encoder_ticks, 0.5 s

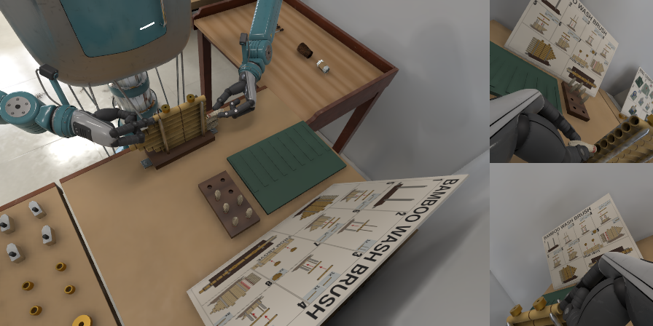R joints -7 46 -37 123 -43 -1 146, 338 -62 135, 8 97 -24, 99 -6 9, 0, tips 21 44 80, 17 50 125, 6 43 75. L joints 6 57 -53 108 12 13 112, 340 121 64, -4 -98 -20, -98 1 17, 1, tips 18 -35 124, 16 -56 125, 7 -45 63. Torso joints 341. Base. Camera 745 -163 586, -39 39 -84, 60 80 9
1971,2571,1622,3452,1553,2033,3712,0,21,44,80,17,50,125,6,43,75,2120,2699,1448,3276,2188,2200,3327,1,18,-35,124,16,-56,125,7,-45,63,341,0,0,2048

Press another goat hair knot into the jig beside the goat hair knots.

1972,2571,1621,3453,1553,2033,3712,0,21,44,80,16,53,125,6,43,75,2073,2671,1498,3308,2193,2136,3290,0,19,-48,120,18,-42,121,7,-45,62,341,0,0,2048
